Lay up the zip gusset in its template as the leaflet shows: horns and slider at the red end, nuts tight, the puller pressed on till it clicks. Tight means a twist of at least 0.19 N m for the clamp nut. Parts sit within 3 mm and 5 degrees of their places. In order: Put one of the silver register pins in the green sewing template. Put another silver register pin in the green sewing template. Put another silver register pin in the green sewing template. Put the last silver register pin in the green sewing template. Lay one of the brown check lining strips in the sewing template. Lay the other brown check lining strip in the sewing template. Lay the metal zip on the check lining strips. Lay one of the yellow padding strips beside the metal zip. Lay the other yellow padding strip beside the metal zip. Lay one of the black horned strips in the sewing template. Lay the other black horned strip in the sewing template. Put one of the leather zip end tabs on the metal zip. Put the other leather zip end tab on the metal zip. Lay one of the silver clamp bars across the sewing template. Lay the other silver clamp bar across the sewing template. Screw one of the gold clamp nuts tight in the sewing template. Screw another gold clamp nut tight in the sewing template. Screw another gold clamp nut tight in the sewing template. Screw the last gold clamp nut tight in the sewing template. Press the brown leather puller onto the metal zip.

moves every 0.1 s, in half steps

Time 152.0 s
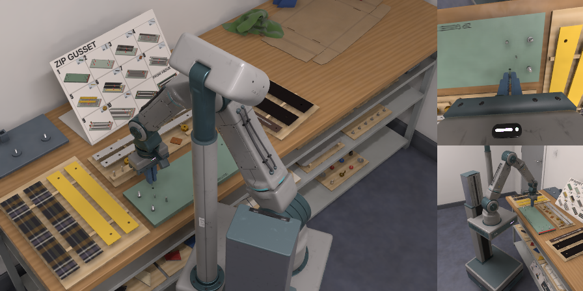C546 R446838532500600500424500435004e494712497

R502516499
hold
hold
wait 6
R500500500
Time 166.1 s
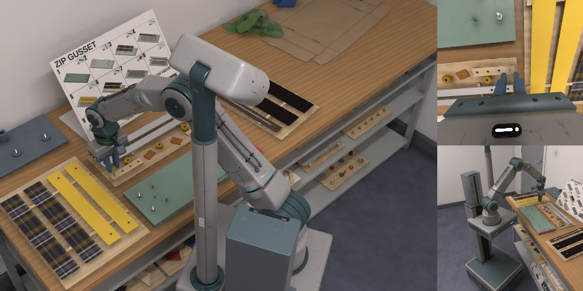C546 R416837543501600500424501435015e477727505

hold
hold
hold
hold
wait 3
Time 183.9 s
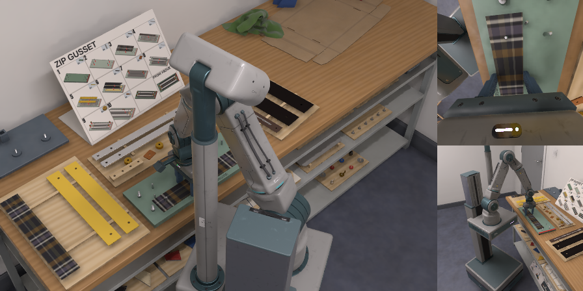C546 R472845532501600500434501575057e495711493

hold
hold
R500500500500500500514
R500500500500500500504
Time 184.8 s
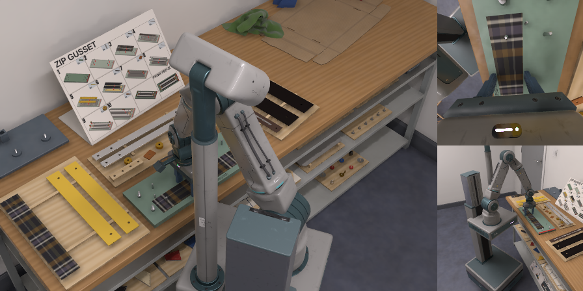C546 R472845532501600500434501575061e495711493

R499470498
R495458495
R486456490500496502505
R458470477500486502500
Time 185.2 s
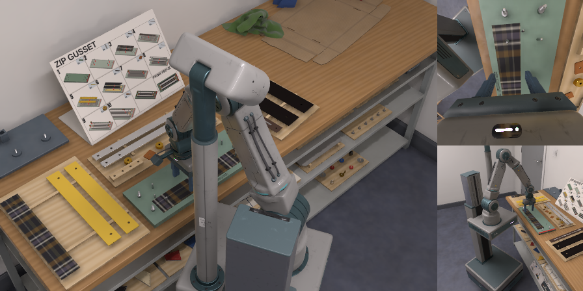C546 R469836530500600500432500574066e501707488

R433490463500476500500
R411500451500466498500
R399500444500456500500
R395500441500448500500
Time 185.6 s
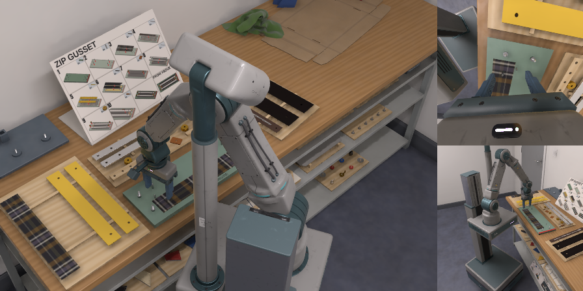C546 R450836519500600500414500551066e495709484

R395500441500444500500
R393500440500442500503
R395498441500440502500
R395498441500440502494
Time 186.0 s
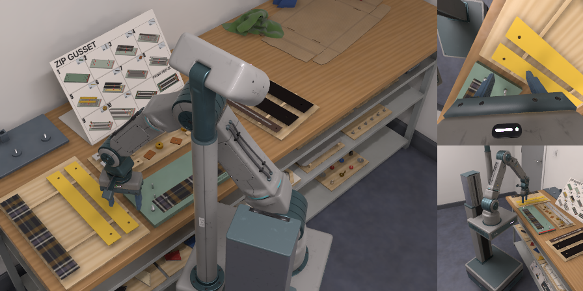C546 R429836507500600500401500514069e485714481

R395498443500442500500
R395500441500442500500
R395500441501442502500
R395498441501442502500
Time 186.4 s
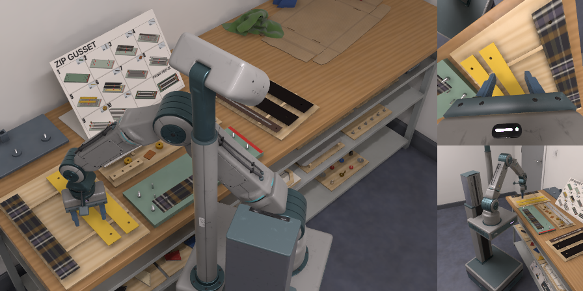C546 R404836492500600500406500465063e474721479

R395498443500446500500e442552485
R399500444500456500500
R408500448500466502500
R432502460500476502500
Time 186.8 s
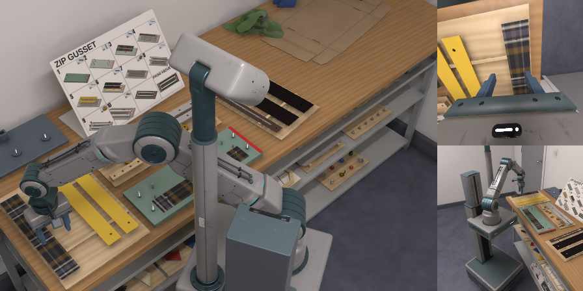C546 R383836480500600500422500437063e462733476

R458506477500486500500
R480504489
R495502497500498502500
hold
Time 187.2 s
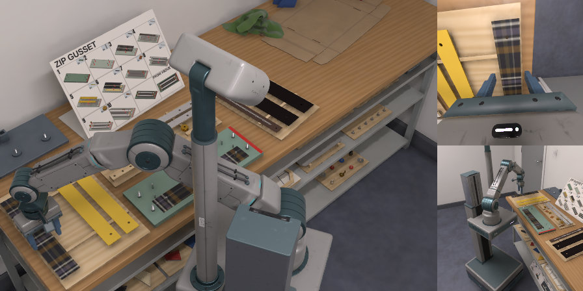C546 R379837478500600500425500434063e458738475

hold
hold
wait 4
R500508500
R500518500
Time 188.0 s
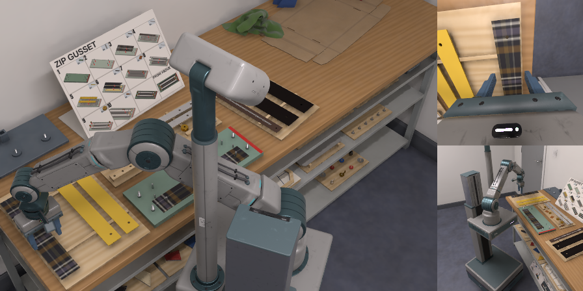C546 R379838478500600500425500434063e458738475

R500532498
R500540498
R500536500
R500524500
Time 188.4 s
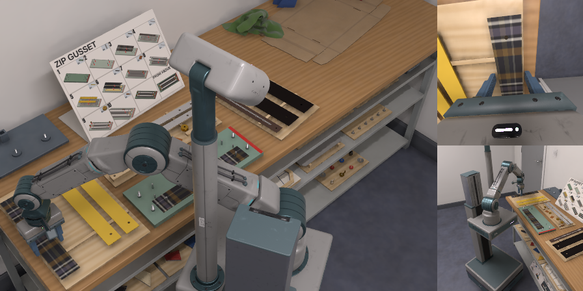C546 R379845478500600500425500434063e456742475

R500512500
hold
hold
R502498500500500500489
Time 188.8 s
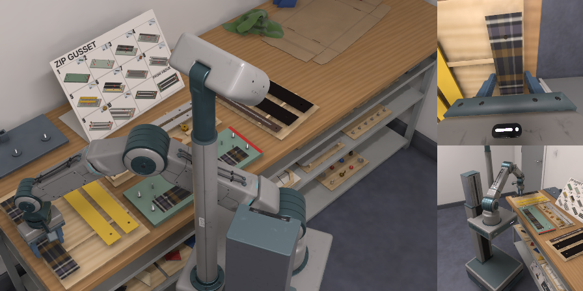C546 R379847478500600500425500434063e455742475

hold
hold
hold
R500500500500500500494
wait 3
R500482500
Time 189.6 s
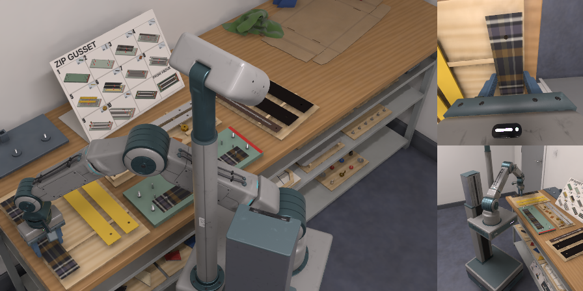C546 R379847478500600500425500434057e455742475

R502464500
R507448504
R514444510500504500500
R534458527500514500500
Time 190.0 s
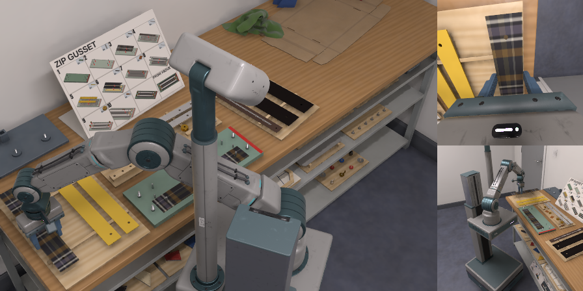C546 R380838479500600500425500434057e459737476

R559482546500524500500
R578496561500536500500
R588498570500546500500
R593498573500552500500
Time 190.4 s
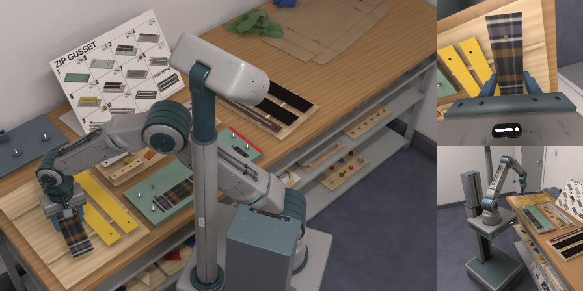C546 R395834492499600500410499457057e469726479

R593500573499554498500
R593500573499556498500
R593500573500556500500
R593500573500556500500
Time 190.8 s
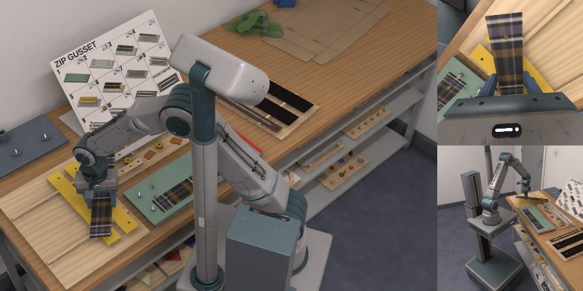C546 R416834508500600500400500498057e479718483

R593500573500556500500
R591500572500556500500
R593500573500556498500e530484512
R593500573500556498500e526488513
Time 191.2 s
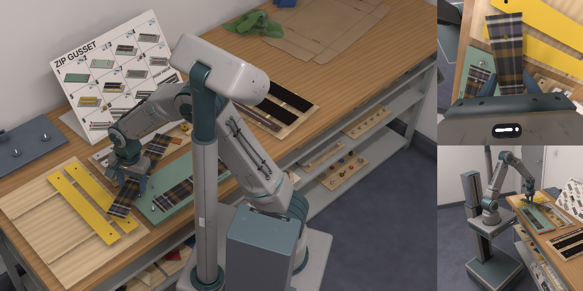C546 R433834522499600500406500535057e487713487

R592500570500554500500e527490517
R590500570500548500500
R584502567500540500500
R565510552500528500500
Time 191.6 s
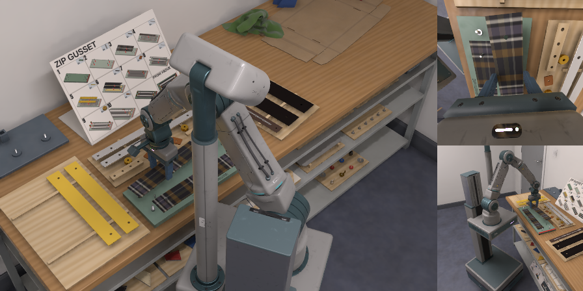C546 R455835540500600500429500570057e493712492

R543516534500516500500
R520522517500508498500
R507524506
R500516500
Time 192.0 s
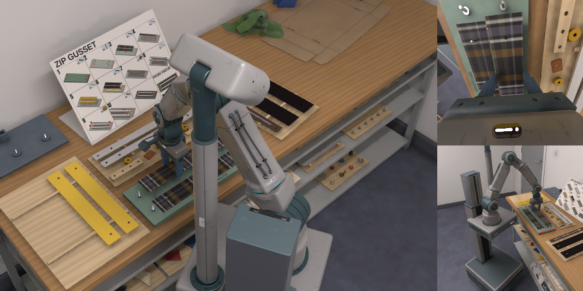C546 R461839545500600500435500576057e492713496

hold
hold
hold
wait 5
R502500500
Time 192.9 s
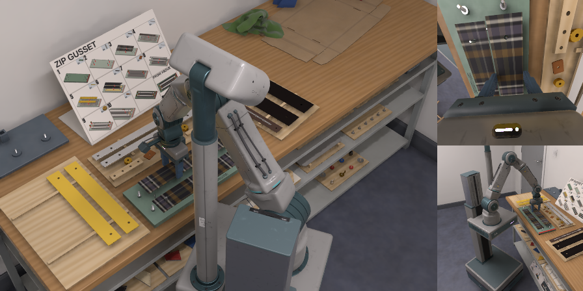C546 R461840544500600500435500576057e492714496

R502504500
R500506500
R500508500
R500510500
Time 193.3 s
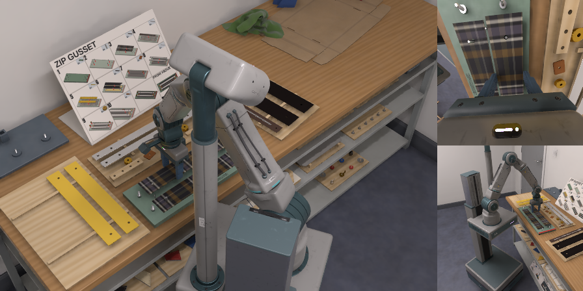C546 R461841545500600500435500576057e491714496

R500512500
R500510500
R500510500
R502510500
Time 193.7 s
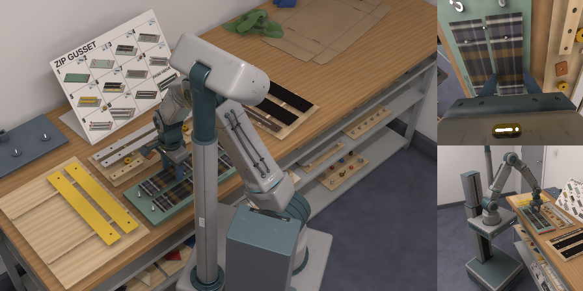C546 R461844545500600500435500576057e490715498

R500510500
R500508500
hold
hold
hold
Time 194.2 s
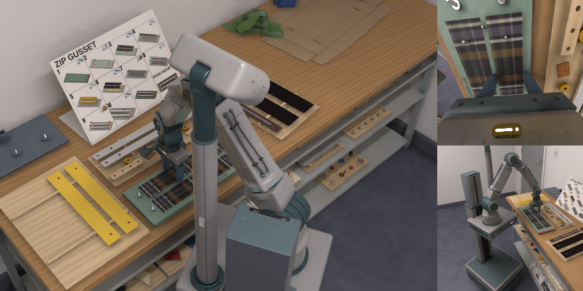C546 R461845545500600500435500576057e489716498

R500500498500500500515
R500500498500500500504
hold
hold
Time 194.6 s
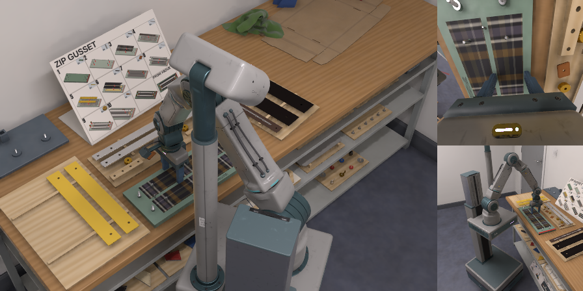C546 R461845544500600500435500576061e489716498

hold
hold
R500482500
R501466502
R507458506500498500500
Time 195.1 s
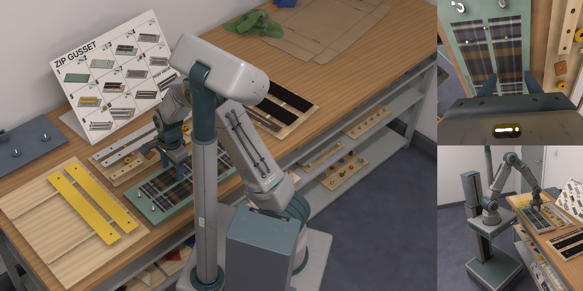C546 R461841545500600500435500576061e491714497

R515460514500492500476
R536474536500480500500
R558492558500468500500
R574500574500454500500
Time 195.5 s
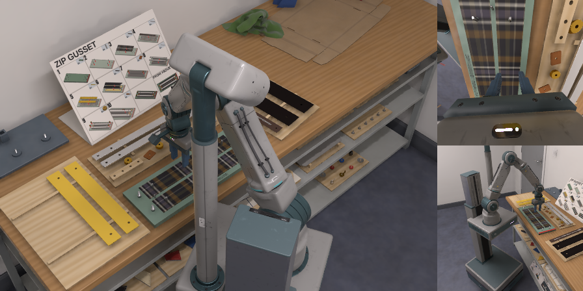C546 R468836552500600500425500566037e497712499

R583500581500442498500
R586500584500436498500
R586500586500432500500
R586500586500430500500
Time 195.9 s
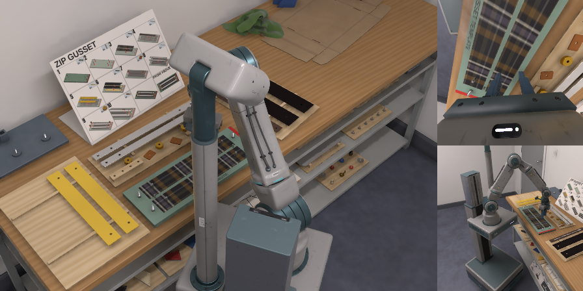C546 R486836571500600499403500524037e507714512

R588500586502430499500
R586498586502430499500
R586498586500430498500
R586500584500432498500
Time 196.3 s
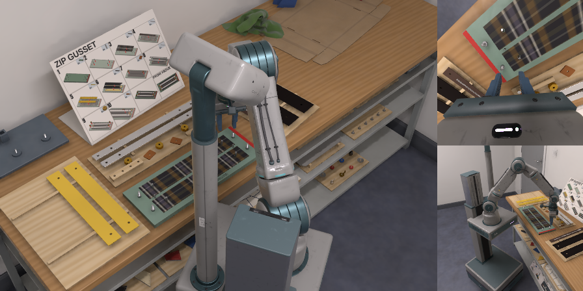C546 R502836587500600500403500478037e518718524

R586500584500434500500
R585500581500442500500
R578500575500452498500e543536544
R556502555500466498500e527530534
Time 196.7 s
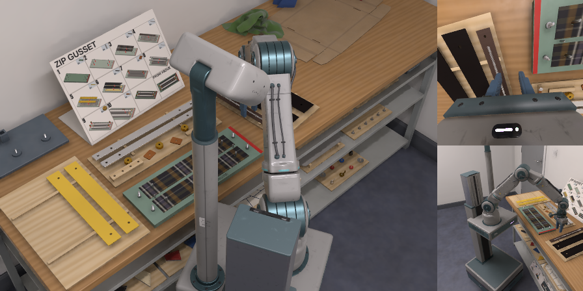C546 R523836607500600499426500433037e530726535

R532506535500480500500
R516504517502492500500
hold
hold
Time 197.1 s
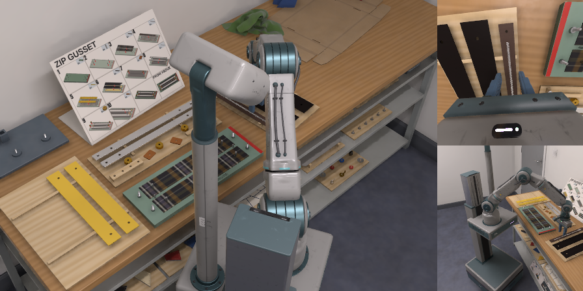C546 R527837612500600500432500426037e533729538

hold
hold
hold
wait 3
R497508505
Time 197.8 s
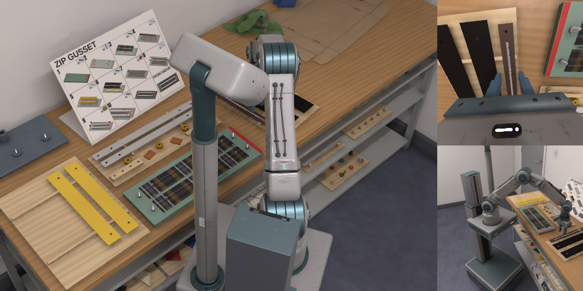C546 R527837612500600500432500427037e532729538

R494520509
R494534507
R498542501
R500536500
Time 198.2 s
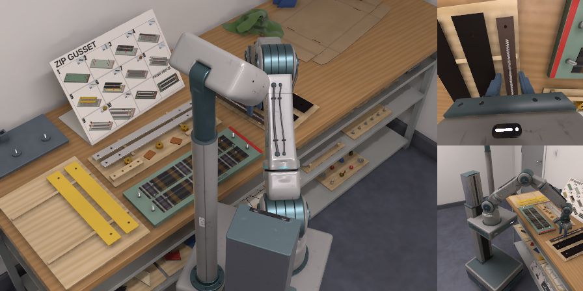C546 R526843613500600500432500427037e532733541

R500524500
R500510500
hold
hold
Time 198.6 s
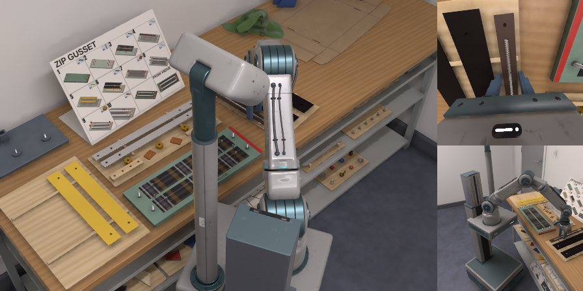C546 R526847613500600500432500427037e532734543

R500500498500500500489
hold
R500500500
hold
R500500500500500500494
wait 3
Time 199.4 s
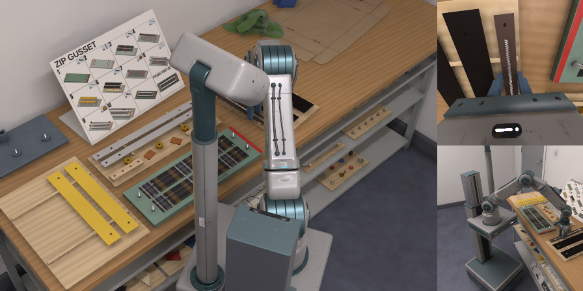C546 R526847613500600500432500427031e532734543

R500482500
R500464498
R496446493500502500500
R488442483500508500500
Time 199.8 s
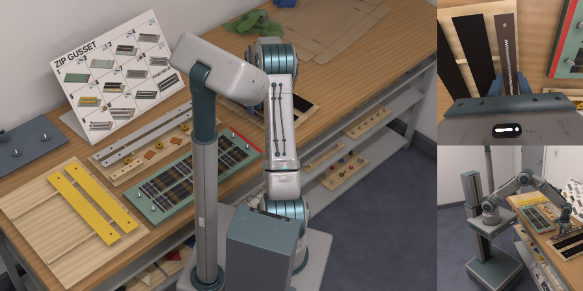C546 R526840613500600500432500427031e532731540

R467460461500520500500
R446484437500534500500
R432496419500550500500
R426500409500560502500
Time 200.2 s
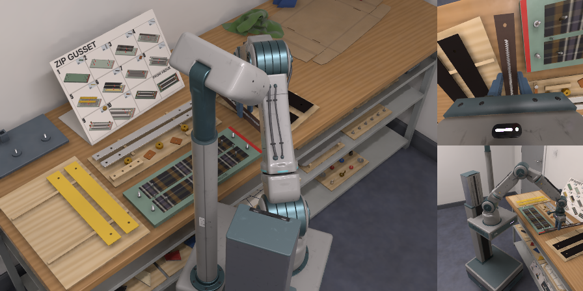C546 R518834603500600501419501442031e525722530

R423500404500564502500
R423500404498566501500
R423500404498566501500
R423500406500566502500
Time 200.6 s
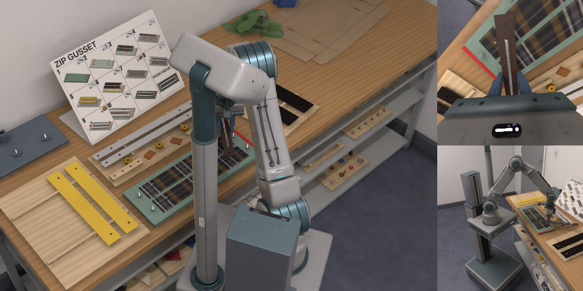C546 R501834582500600500401500487031e515714517

R423500406500566502500e452478436
R423500404500566502500
R423500404498566501500
R424500407498566500500
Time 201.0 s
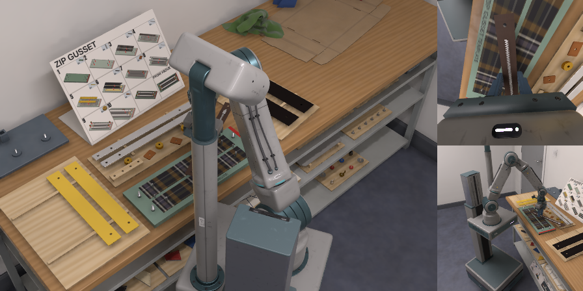C546 R482834558500600500410500543031e505710503

R426500409500560500500
R431502415500550502500
R450512438500534502500
R469522461500520500500
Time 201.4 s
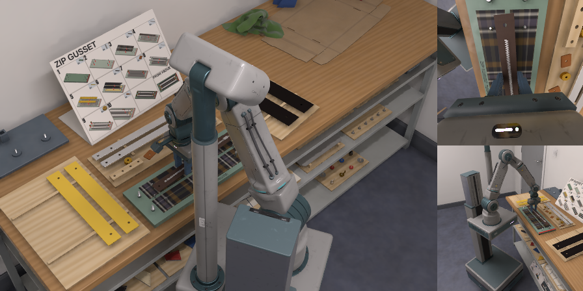C546 R469835541500600500430500571031e499709493

R484528482498510500500
R495526495
R502516500
hold
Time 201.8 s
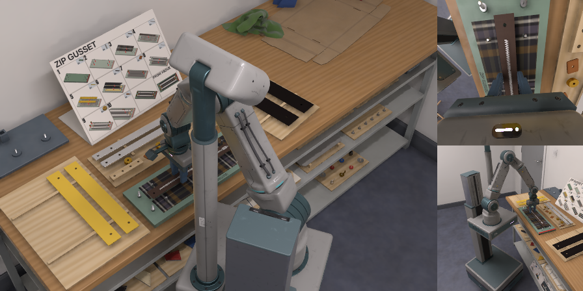C546 R466841538500600499435501576031e496711494

R500500500
hold
hold
hold
hold
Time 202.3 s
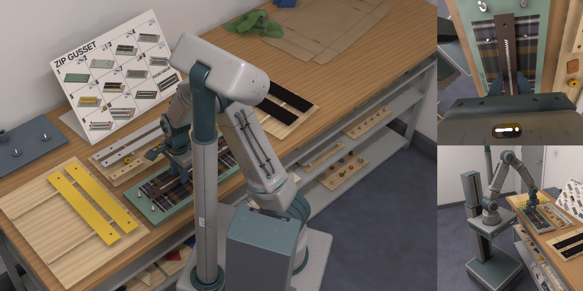C546 R466841538500600500434501576031e496711494

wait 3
R502502500
R502506500
R500508500
R500510500
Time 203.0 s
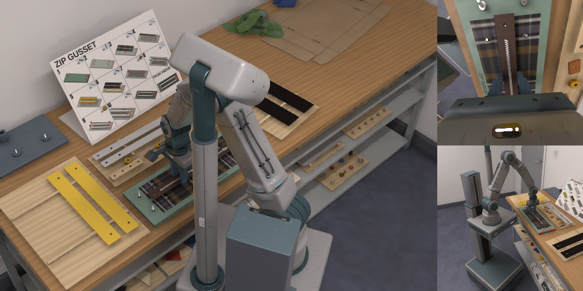C546 R467842538500600500435501576031e495711495

R500510500
R500510500
R500508500
R500508500
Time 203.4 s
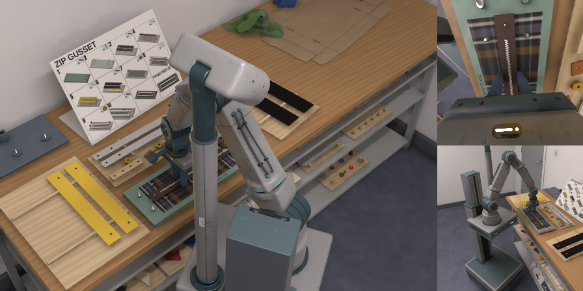C546 R467844538500600500435501576031e494712496

R500510500
R500508498
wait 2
R500500500
hold
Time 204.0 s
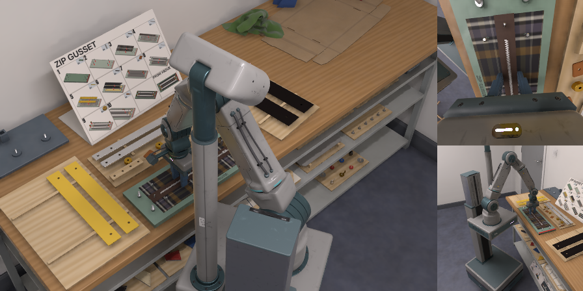C546 R467845538501600500435501576031e493713496

hold
hold
R500500500500500500515
R500500500500500500504
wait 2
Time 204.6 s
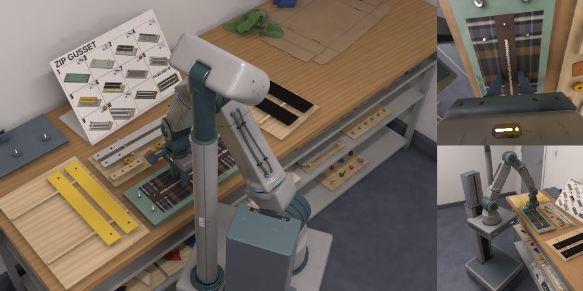C546 R467845538501600500435501576035e493713497

hold
hold
R500484498
R500468498
R495458497502494500500
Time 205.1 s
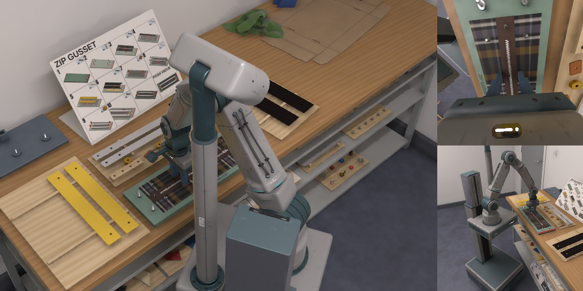C546 R466842538500600500434501576035e495711495

R484460492502484500514
R456474479500460500500
R430490466500434500500
R408500456500414500500
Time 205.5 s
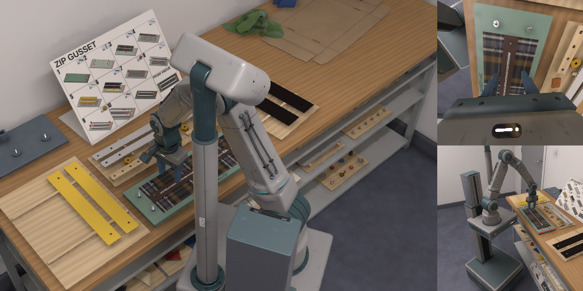C546 R460836535500600500419500559049e496710491

R398500447500402498500
R394498446500400500500
R394500446500400500500
R399500450500404500500
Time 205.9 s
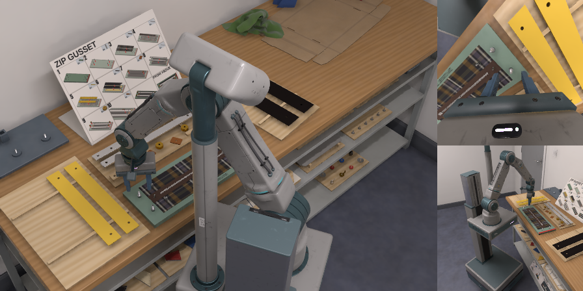C546 R435836522500600500402500480049e489714491

R407500452500412500500
R431502464500434500500
R456502479500458500500
R480502491500480502500
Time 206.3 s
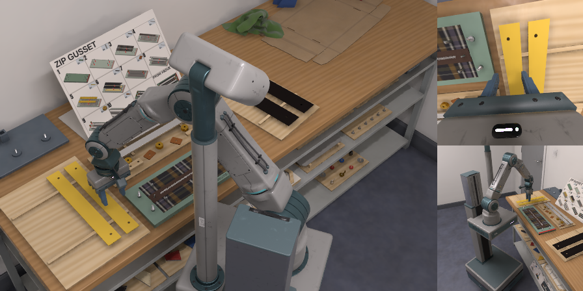C546 R419836514501600500425501434049e482719493

R495500497
hold
hold
hold
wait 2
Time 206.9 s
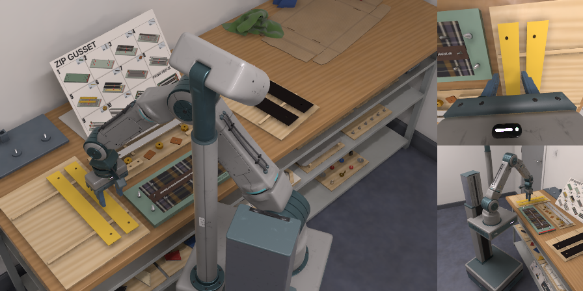C546 R418837513500600500426500433049e482719493

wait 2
R496508499500502500500
R495518497
R495532497
R498542500
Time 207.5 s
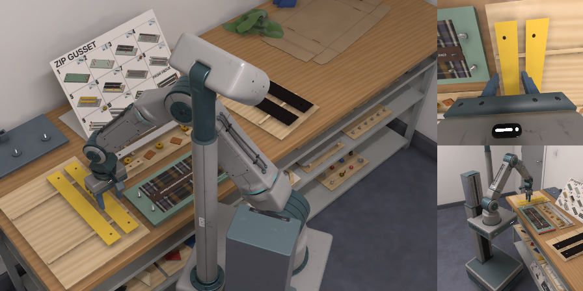C546 R418839513500600500425500433049e479721494

R500536500
R500524500
R500510500
hold
